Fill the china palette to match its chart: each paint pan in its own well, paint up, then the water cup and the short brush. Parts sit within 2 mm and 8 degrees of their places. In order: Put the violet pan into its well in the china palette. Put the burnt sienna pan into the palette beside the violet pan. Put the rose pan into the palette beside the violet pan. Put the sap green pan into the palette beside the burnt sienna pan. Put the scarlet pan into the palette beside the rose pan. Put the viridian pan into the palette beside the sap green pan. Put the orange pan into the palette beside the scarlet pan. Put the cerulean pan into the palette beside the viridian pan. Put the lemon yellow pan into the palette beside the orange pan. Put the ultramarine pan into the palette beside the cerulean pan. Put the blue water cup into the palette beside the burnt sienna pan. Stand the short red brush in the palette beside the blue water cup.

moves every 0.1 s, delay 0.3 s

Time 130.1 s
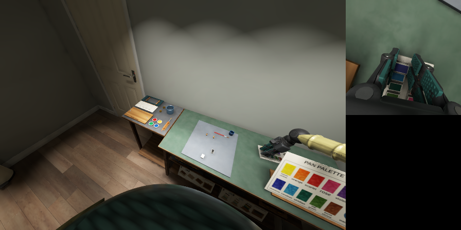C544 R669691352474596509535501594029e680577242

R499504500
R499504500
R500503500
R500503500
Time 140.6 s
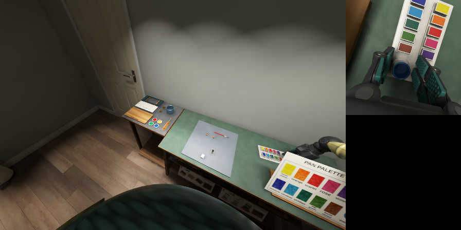C544 R703692340474596509535500594048e682581234

R483470510500500501500
R469474518501501502500
R459481524501501503500
R453487527501502505500
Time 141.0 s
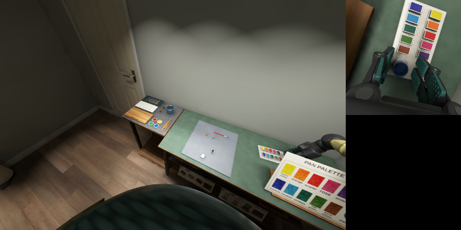C544 R701684341474596510535500594048e682576232

R451491529502502506500
R451495529503502506500
R451497528503503507500
R450498528503503507500
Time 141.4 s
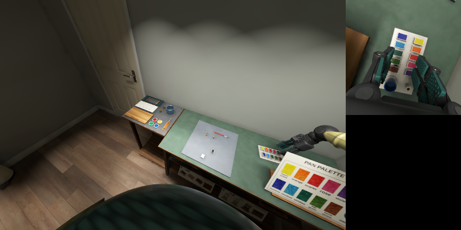C544 R683676352469594512537500593048e681574237

R451499528503502507500
R450499529503502507500
R451500529503503507500
R451499529504503507500
